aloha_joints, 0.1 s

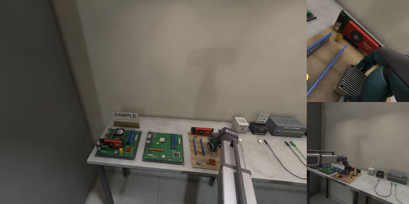R joints 20 86 130 11 -51 -19, 731 -207 33, -1 0 -100, 99 -10 -1, 53, tips 15 12 122, 23 80 123, 6 80 123, -8 29 69, -16 30 59. Torso joints 635. Base. Camera 44 172 782, 85 1 -52, 2 -100 0
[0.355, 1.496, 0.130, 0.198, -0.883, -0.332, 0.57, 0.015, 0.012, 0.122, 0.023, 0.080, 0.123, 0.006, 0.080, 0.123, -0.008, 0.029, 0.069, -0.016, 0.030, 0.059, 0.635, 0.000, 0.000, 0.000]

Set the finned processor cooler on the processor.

[0.338, 1.536, 0.127, 0.180, -0.918, -0.301, 0.41, 0.016, 0.034, 0.118, 0.022, 0.069, 0.122, 0.006, 0.068, 0.121, -0.008, 0.028, 0.066, -0.016, 0.030, 0.059, 0.635, 0.000, 0.000, 0.000]
